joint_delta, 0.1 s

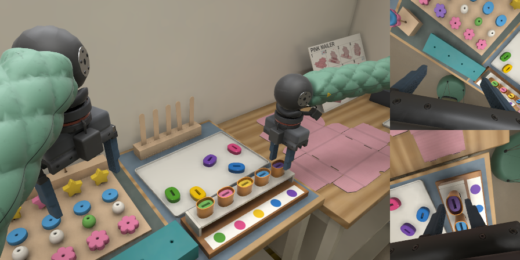R joints 73 65 -77 120 -98 91 -11, 658 -334 99, 0 0 -100, -91 42 0, 41. L joints 93 34 -83 89 92 -99 56, 858 124 273, 0 0 -100, 0 -100 0, 110. Torso joints 691. Camera 519 323 601, 45 -71 -54, -85 -53 -1

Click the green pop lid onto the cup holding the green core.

R510491506495511513482500
